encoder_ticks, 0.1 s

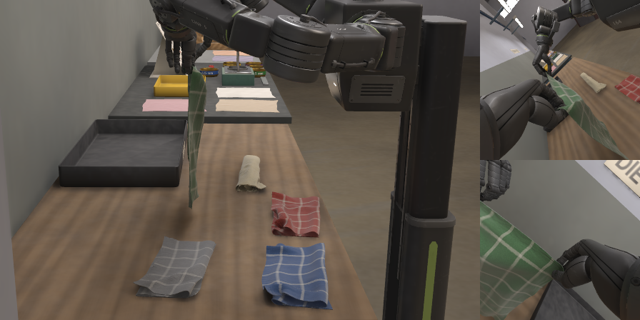R joints 124 45 -107 139 55 -72 96, 451 -79 365, 28 10 -96, 95 14 29, 0, tips 14 36 103, 18 47 105, 3 39 104, -10 38 102, -23 40 92. L joints 94 58 -79 105 131 -68 -48, 450 133 364, -1 -21 -98, 6 98 -21, 0, tips 13 -39 101, 17 -47 105, 3 -47 104, -11 -43 102, -24 -45 92. Torso joints 831. Base. Camera 380 1544 570, -3 -96 -27, -100 3 1
3455,2563,832,3630,2679,1227,3137,0,14,36,103,18,47,105,3,39,104,-10,38,102,-23,40,92,3112,2706,1152,3246,3535,1272,1500,0,13,-39,101,17,-47,105,3,-47,104,-11,-43,102,-24,-45,92,831,0,0,2048

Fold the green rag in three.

3455,2561,831,3629,2679,1223,3138,0,15,51,96,17,36,101,4,35,102,-10,38,102,-23,40,92,3110,2710,1152,3253,3529,1278,1496,0,15,-49,96,17,-38,101,4,-43,103,-11,-43,102,-24,-46,92,831,0,0,2048
